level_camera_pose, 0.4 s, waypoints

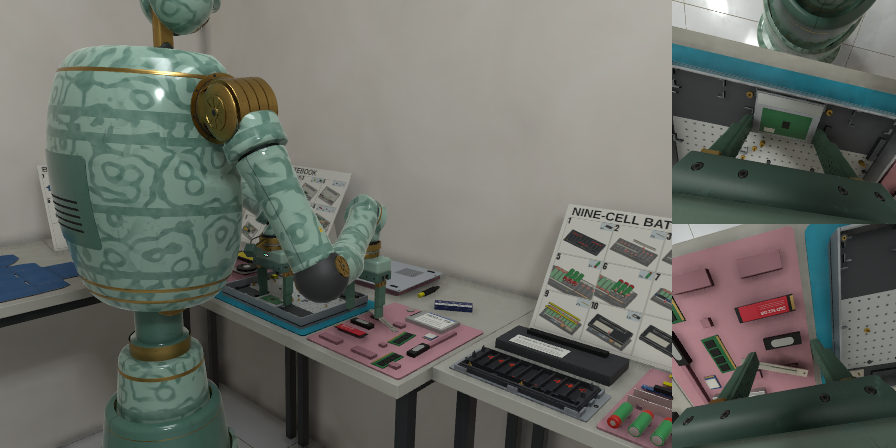R 67 462 1186, 1 100 -1, -73 1 69, 72. L -143 478 1302, 1 100 -1, -70 1 71, 83. Base. Camera 506, 0 22 97, 100 -1 0
R517616546501600499427501569072 L464620575501600499430501571083 B500500500

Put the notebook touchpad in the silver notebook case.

L464620575501600499430501571098
